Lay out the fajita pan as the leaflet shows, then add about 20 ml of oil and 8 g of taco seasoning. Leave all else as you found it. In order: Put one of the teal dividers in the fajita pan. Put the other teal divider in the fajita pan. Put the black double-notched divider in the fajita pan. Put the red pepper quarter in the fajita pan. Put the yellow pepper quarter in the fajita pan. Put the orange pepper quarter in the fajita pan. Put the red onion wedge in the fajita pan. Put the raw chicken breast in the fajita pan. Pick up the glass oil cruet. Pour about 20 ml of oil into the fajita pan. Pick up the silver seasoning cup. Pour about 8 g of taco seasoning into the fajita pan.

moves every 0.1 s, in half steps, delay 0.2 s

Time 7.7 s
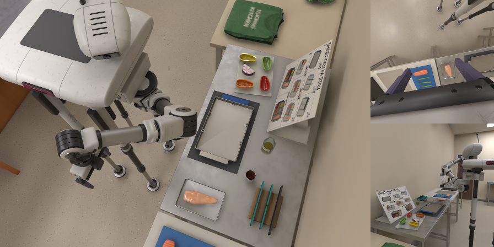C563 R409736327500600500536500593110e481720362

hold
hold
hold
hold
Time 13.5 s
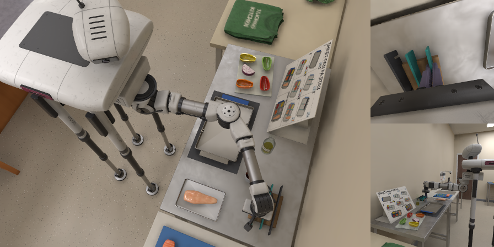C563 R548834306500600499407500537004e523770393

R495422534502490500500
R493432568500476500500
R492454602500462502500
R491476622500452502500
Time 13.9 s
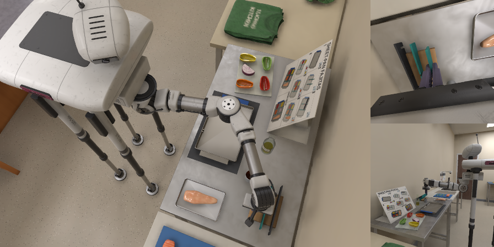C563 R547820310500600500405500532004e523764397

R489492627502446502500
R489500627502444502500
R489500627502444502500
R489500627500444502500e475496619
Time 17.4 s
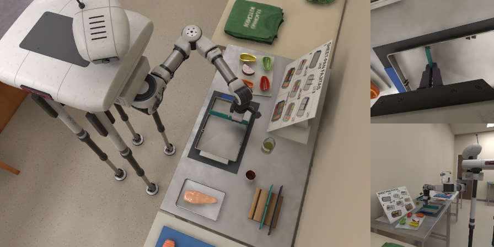C563 R540832417500600500464500407004e487762490

R500510500
R500510500
R500512500
R500514500500500500500
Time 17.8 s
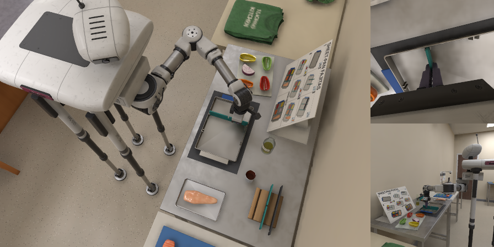C563 R540834417500600500464500407004e487763490

R500516500
R500500500
hold
hold
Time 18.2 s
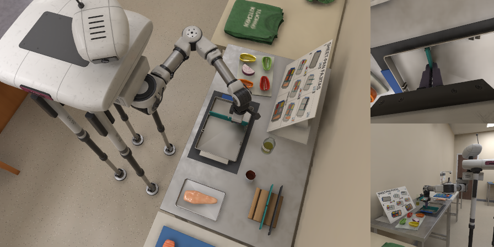C563 R540835417501600500464500407004e487764490

R500502500500500500500
hold
hold
R498502502500500502518
hold
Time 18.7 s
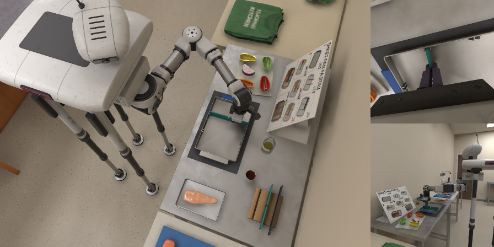C563 R540835417501600500464500407004e487763490

hold
R500502500
hold
R500500500500500500500
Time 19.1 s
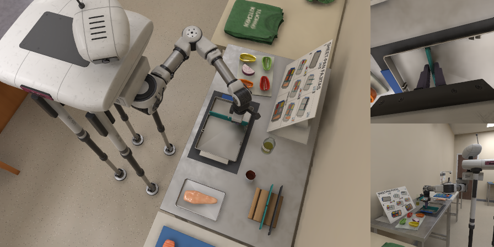C563 R540835417501600500464500407019e487764491

R500488500
R500462500
R504438490500496500500
R509426470500488500500
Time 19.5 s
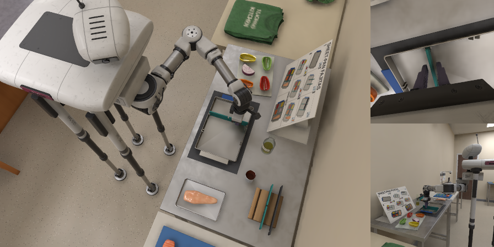C563 R540834417501600500464500407022e487763491

R519430439500474500503
R528450409500456500500
R535472386502442502505
R537488378502434502500
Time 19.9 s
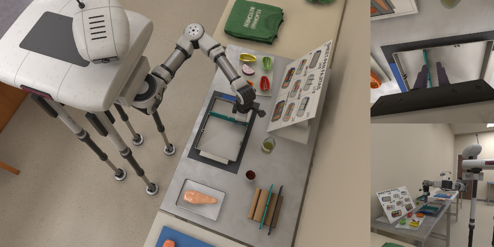C563 R542819409501600499476500403022e491756487

R537494374500432500500
R537496374500432498500
R537496374500432500500e563498389
R539496374500432500500
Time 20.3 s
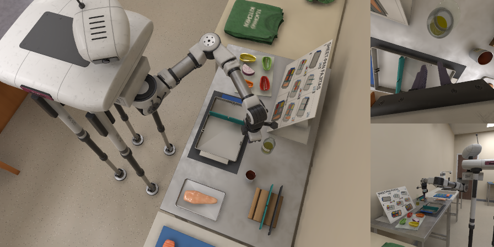C563 R550817384500600500522500402027e507751467

R539498376500430500500
R539498374500430498500
R539498376498432498500
R539500376498436498500
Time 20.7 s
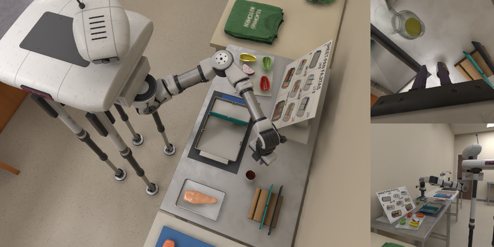C563 R557816358499600501565501424027e519750443

R535506386500444498500
R530516401500462498500
R523526429500478498500
R514536463
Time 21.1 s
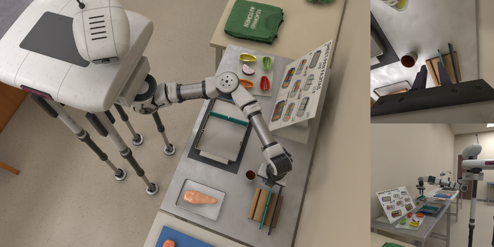C563 R564817333499600500591501458027e523752417

R507532488498498500500
hold
hold
R500500502
